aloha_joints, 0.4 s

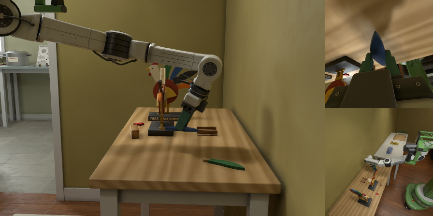R joints -33 76 88 39 -75 -106 11, 879 132 885, -41 13 -90, -29 -96 0, 31. Torso joints 440. Base. Camera 886 -1057 1175, -6 98 -19, 100 6 0
[-0.582, 1.331, 1.535, 0.685, -1.306, -1.842, 0.185, 0.33, 0.440, 0.000, 0.000, 0.000]

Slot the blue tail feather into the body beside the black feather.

[-0.839, 1.459, 1.628, 1.274, -1.409, -1.771, -0.125, 0.00, 0.439, 0.000, 0.000, 0.000]
